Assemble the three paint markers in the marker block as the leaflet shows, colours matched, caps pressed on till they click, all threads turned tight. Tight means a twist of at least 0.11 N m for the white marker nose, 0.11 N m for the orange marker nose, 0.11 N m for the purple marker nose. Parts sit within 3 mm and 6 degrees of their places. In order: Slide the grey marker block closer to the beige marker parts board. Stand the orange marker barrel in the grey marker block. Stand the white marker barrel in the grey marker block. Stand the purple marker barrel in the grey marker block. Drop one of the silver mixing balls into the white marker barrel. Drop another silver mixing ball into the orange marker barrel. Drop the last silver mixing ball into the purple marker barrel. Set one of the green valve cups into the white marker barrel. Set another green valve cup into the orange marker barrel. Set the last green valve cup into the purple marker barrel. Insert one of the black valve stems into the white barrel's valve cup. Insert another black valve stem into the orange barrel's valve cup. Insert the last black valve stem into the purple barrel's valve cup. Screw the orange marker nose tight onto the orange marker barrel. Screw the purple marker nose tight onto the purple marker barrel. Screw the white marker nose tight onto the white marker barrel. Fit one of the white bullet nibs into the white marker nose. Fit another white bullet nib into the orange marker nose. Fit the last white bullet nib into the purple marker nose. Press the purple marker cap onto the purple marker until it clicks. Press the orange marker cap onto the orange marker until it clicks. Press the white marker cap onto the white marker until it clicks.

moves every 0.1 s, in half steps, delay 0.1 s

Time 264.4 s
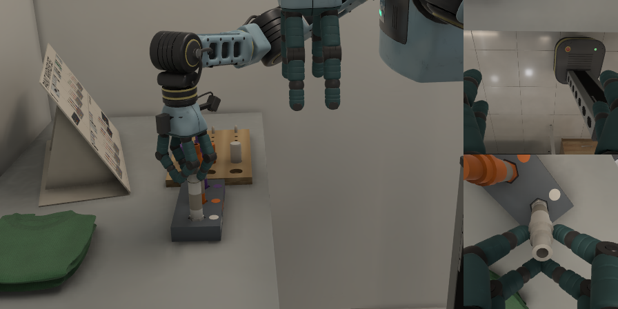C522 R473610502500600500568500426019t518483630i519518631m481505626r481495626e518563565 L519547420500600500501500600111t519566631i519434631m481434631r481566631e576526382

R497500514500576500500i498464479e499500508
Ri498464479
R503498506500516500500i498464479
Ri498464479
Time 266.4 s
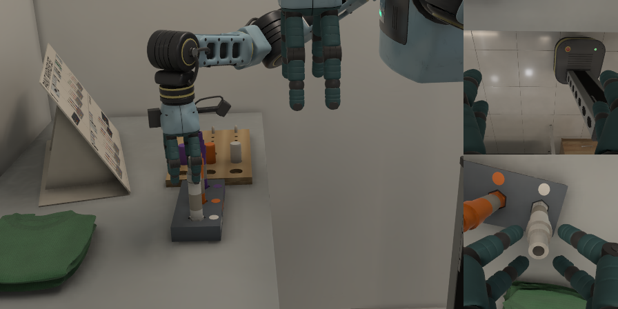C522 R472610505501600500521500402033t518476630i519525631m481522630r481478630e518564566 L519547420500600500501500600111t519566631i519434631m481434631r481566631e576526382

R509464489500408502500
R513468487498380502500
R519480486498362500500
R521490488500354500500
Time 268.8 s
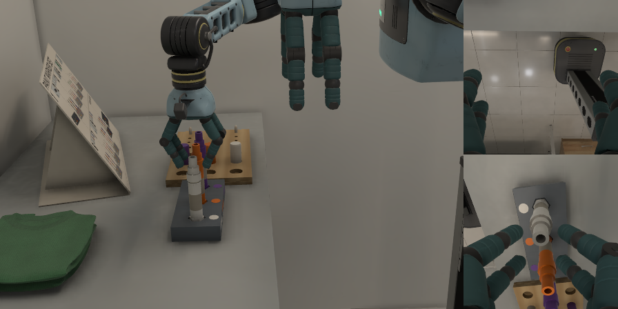C522 R477605510501600500400501503033t518475631i519525631m481525631r481476631e510544579 L519547420500600500501500600111t519566631i519434631m481434631r481566631e576526382

R490522499500428502500
R496512500498460502500
Re502508500
hold
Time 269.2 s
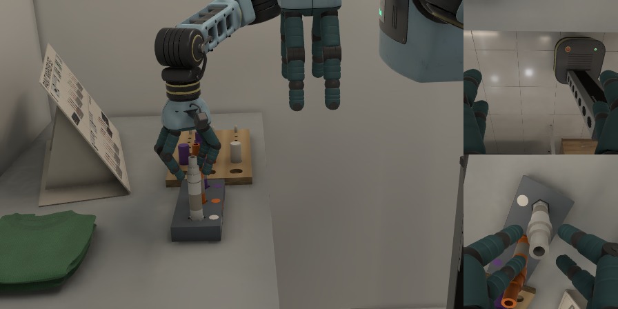C522 R474610510500600500410500456033t518475631i519525631m481525631r481476631e510544577 L519547420500600500501500600111t519566631i519434631m481434631r481566631e576526382

hold
hold
R502498502
Rt500512500i500489500m500488500r500511500
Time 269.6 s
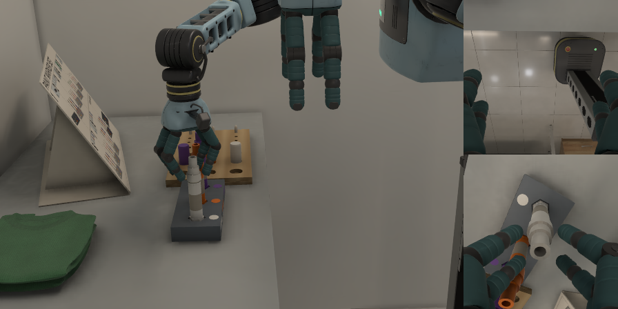C522 R474610510500600500411500454033t518475631i519525631m481525631r481476631e510545577 L519547420500600500501500600111t519566631i519434631m481434631r481566631e576526382

R502498502
Rt500512500i500488500m500488500r500512500
Rt500504497i500493497m500495497r500505497
Rt500513493i500478489m500484491r500516491
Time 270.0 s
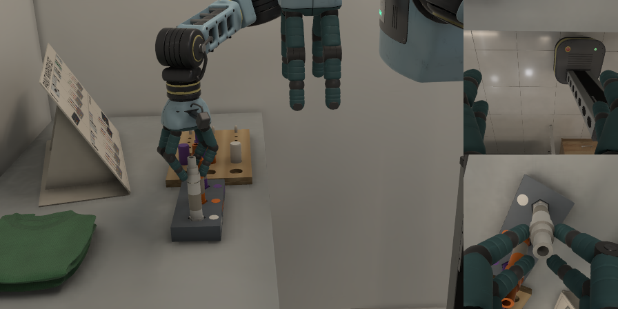C522 R474610510500600500411500454021t518483633i519520633m481513631r481487631e510545577 L519547420500600500501500600111t519566631i519434631m481434631r481566631e576526382

Rt500521488i500465480m500474483r500526484
R504500504500516500500t500523488i500464479m500475483r500525484
R509498505500542500500t500525488i500463479m500478486r500522487
R515498509500578500500i500463478
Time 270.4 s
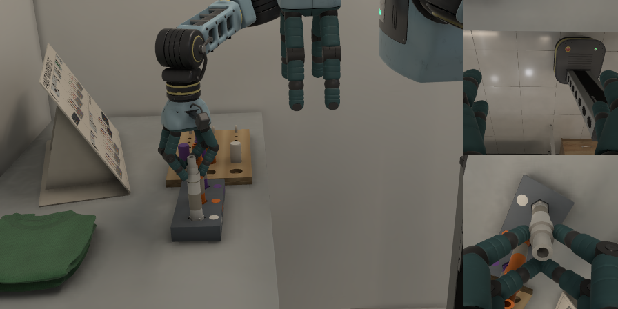C522 R474610510500600500410500457019t518484630i519518631m481505626r481495626e510545577 L519547420500600500501500600111t519566631i519434631m481434631r481566631e576526382

R521498508500610500500
R525498506500632500500r500521486
R526500499500644500500
R525500493500650498500
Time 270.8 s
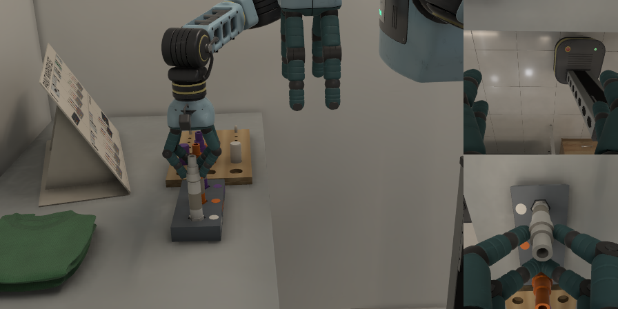C522 R477610511500600500401500514018t518484630i519518631m481505626r481495626e511547579 L519547420500600500501500600111t519566631i519434631m481434631r481566631e576526382

R525500489500652498500
R523500486500652500500e507528485
R518500482500652500500e508530483
R514500479500652500500
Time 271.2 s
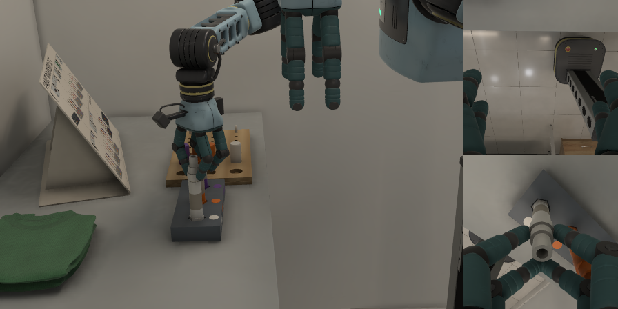C522 R481610509500600500443500582018t518484630i519518631m481505626r481495626e512550579 L519547420500600500501500600111t519566631i519434631m481434631r481566631e576526382

R508500477500652500500
R504500476500652500500
R498498476500652500500
R494498477500652500500
